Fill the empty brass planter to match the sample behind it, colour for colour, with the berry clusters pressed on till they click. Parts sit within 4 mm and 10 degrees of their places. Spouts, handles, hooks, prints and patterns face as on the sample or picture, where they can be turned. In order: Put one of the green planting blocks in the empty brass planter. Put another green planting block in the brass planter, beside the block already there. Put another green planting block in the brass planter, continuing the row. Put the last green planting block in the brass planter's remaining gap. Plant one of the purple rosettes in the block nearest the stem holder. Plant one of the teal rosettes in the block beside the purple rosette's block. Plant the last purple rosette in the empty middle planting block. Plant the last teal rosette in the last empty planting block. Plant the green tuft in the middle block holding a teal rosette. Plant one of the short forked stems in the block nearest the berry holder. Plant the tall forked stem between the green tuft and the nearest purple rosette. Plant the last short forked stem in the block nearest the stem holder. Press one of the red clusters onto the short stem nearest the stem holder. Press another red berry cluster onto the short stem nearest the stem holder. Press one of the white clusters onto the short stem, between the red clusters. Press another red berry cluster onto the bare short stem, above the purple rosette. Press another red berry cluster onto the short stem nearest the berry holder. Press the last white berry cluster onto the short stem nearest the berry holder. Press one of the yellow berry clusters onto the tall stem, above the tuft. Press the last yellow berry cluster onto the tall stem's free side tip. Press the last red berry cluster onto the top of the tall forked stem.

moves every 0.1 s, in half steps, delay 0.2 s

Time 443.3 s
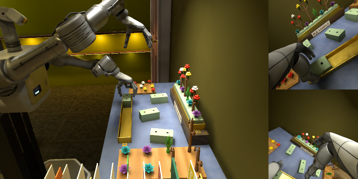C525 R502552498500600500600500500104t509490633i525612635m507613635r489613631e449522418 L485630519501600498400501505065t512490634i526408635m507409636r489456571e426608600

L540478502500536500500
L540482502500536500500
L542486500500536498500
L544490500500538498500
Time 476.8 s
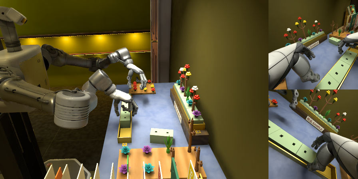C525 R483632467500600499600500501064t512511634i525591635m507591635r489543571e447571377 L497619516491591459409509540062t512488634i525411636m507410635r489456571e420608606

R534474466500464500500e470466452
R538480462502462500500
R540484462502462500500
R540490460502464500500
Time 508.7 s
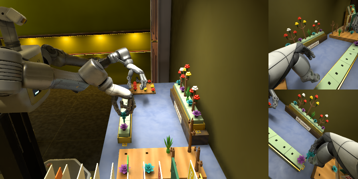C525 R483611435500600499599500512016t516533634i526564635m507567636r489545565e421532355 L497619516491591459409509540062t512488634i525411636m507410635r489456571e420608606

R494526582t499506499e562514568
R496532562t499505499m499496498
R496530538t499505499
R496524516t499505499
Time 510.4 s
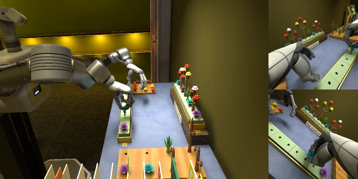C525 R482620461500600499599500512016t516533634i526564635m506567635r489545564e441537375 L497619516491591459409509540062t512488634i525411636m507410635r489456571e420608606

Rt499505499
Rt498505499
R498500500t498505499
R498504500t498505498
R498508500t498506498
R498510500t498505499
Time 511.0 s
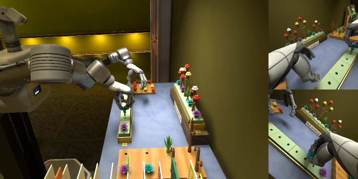C525 R482620461500600499599500512016t516533634i526564635m506567635r489545564e441537376 L497619516491591459409509540062t512488634i525411636m507410635r489456571e420608606

R498512500t498505499
R498514500t498505499
R498512500t498505499
R496508500t498505499
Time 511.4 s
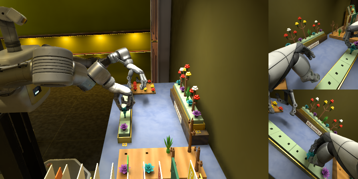C525 R482622461500600499599500512016t516533634i526564635m506567635r489545564e442539376 L497619516491591459409509540062t512488634i525411636m507410635r489456571e420608606

R496506498t498505499
Rt498506499
Rt498506499
Rt498506498
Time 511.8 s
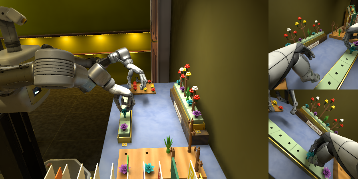C525 R482623461501600499599500512016t516533634i526563635m506567635r489545564e442540376 L497619516491591459409509540062t512488634i525411636m507410635r489456571e420608606

Rt498506498r500501499
R498504498500498500500t498507498
R498506498t498507498r500501499
R498508498t498507498
R498514498498498500500t498506498r500500499
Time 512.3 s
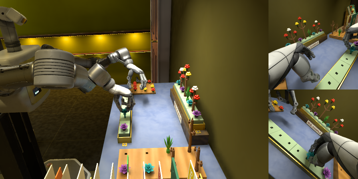C525 R482624461501600499599499513016t516533634i526564635m506567635r489546563e442541376 L497619516491591459409509540062t512488634i525411636m507410635r489456571e420608606

R498520498t497506498i499498499
R498526496t497506498e506512504
R498528496t497506499
R498528498t497506499
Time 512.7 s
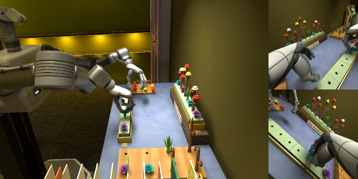C525 R482626461501600498599499514016t516533634i526564635m506567635r489546562e443542376 L497619516491591459409509540062t512488634i525411636m507410635r489456571e420608606

R498526498t497507499
R498520498t497507498i500499500
R498518496t497507498
hold
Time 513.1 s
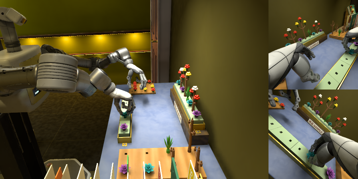C525 R482629461501600498599499514016t516533634i525563635m506566635r489546562e444544377 L497619516491591459409509540062t512488634i525411636m507410635r489456571e420609606

hold
R496510496t501515496i499495498m500493498r500500501
R496504496t501515496i499494498
R498504498t500505499i500498499m500497499r499500500
Rt500499500i500501500m500500499r500500499
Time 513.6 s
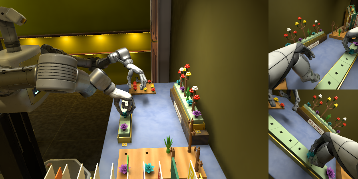C525 R482629461501600498599499514015t516533634i525563635m507566635r489546563e443544376 L497619516491591459409509540062t512488634i525411636m507410635r489456571e420609606

Rt500498500m500501500
Ri500501500m500501500
Rt500498500i500502500m500502500
Rt499496500i500504500m500504500
Rt498491501i500511501m500510501r500499503
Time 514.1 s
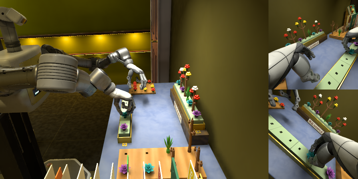C525 R482629461501600498599499514017t516532633i525564634m507567634r489546562e443544377 L497619516491591459409509540062t512488634i525411636m507410635r489456571e420609606

Rt498489501i500512501m500511501r500499506
Rt498489501i500507501m500506501r500499506
Rm500501500r500499505
Rt500501500m500499500r500499503
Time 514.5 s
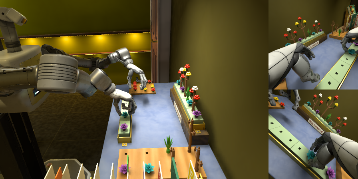C525 R482630461501600498599500514039t514522634i525576635m507578635r489544567e444544377 L498619516491591459409509540062t512488634i525411636m507410635r489456571e420609606

Rt501505500r500499502
hold
Rr500500501
R498496498 L498498502
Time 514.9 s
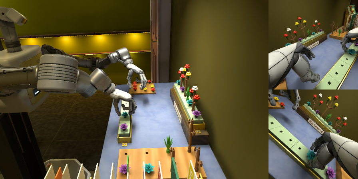C525 R482629461501600498599500514037t514523634i525576636m507577635r489543570e444544377 L497619516491591459409509540062t512488634i525411636m507410635r489456571e420609606

R498492498 L498498512
R498486498 L498498528
R498478496 L498498556
R498472488t500499500i500502500m500501500 L498498580
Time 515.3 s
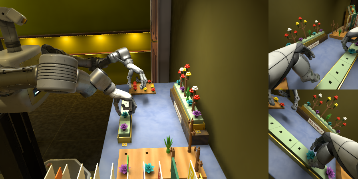C525 R482628461501600498599500514035t514525634i525576636m507577635r489543571e443543376 L498619519491591459409509539062t512488634i525411636m507410635r489456571e419608608

R498472464 L498498596
R498476434t500499500e456478444 L500498600
R500482408m500501500 L500498600
R500486396 L500498600
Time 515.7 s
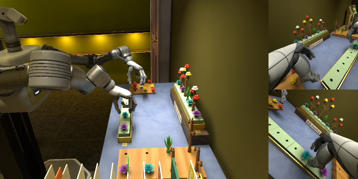C525 R482623454501600498599500514037t514524634i525578636m507578635r489543571e437539369 L498619538491591459409509540062t512488634i525411636m507410635r489456571e409603617

R500492390502502502500 L500498600500502500500
R502494390e420494426 L500498600
R502496390e422496438 L500498598
R502496392e422498444 L500498590
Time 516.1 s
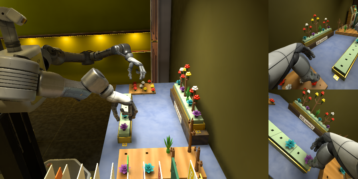C525 R483621434500600499599500513038t514524634i525578636m507578635r489543571e426538356 L498619557491590458409509540062t512488634i525411636m507410635r489456571e402599622

R500500390e422502450 L500500568
R500502390e426500458 L498498542
R500504390e430500464 L498498518
R502504392502500500500e436502470
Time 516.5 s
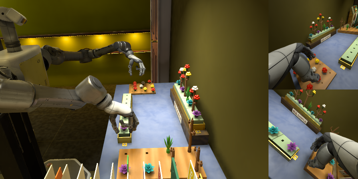C525 R483621409500600499599500513038t514524634i525578636m507578635r489543571e404538341 L498619575491590458409509540062t512488634i525411636m507410635r489456571e397595626

R500508394e442504476
R500510398e450502482
R500512412
R500510430
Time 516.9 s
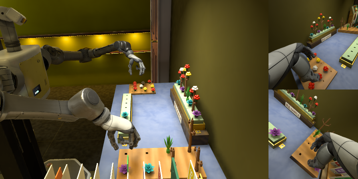C525 R484623386500600500599500514038t514524634i525578636m507578635r489543571e391538336 L498619575491591459409509540062t512488634i525411636m507410635r489456571e396595626

R500510456
R500508476
R498504490
hold
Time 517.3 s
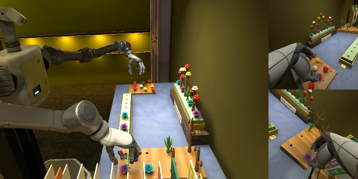C525 R484625376500600500599500514038t514524634i525578636m507578635r489543571e387539334 L498619575491591459409509540062t512488634i525411636m507410635r489456571e397595626

R498500502
hold
hold
hold
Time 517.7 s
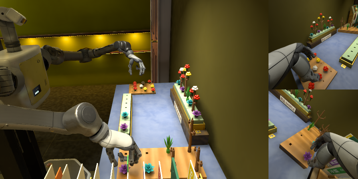C525 R484626375500600500599500513038t514524634i525578636m507578635r489543571e387539334 L498619575491591459409509540062t512488634i525411636m507410635r489456571e397595626

R498504502500502500500
R498512504
R500520504
R500526502
R498522500
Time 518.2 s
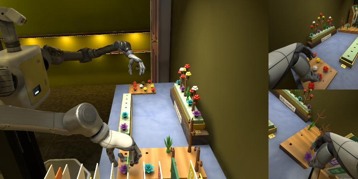C525 R484628376500600500599500513038t514524634i525578636m507578635r489543571e388540334 L498619575491591459409509540062t512488634i525411636m507410635r489456571e397595626

R498514500
R498504500500500498500
hold
hold
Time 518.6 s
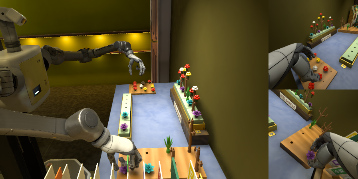C525 R485632376500600500599500513038t514524634i525578636m507578635r489543571e389542334 L498619575491591459409509540062t512488634i525411636m507410635r489456571e397595626

Rt500502500i500498500m500499500
Rt501505500i500495500m500495500
Ri500495500
Rt501504500i500495500m500495500
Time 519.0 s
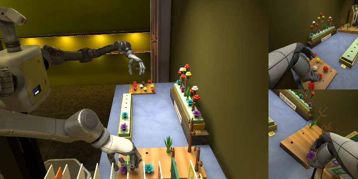C525 R485632376500600500599500512036t514525634i525577636m507578635r489543571e389542334 L498619575491591459409509540062t512488634i525411636m507410635r489456571e397595626

Rt501504500i500495500m500495500
Ri500495500m500495500
Rt501504500i500494500m500495500
Ri500494500m500495500
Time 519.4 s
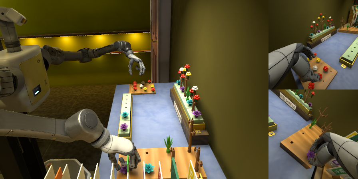C525 R485632376500600500599500512022t515531634i525569636m507570635r489543571e389542334 L498619575491591459409509540062t512488634i525411636m507410635r489456571e397595626

Rt501504500i500494500m500495500
Rt500499500i500494500m500501500
Rt500503499i500498499m500499499
Rt501507498i499498498m500497498r500501498
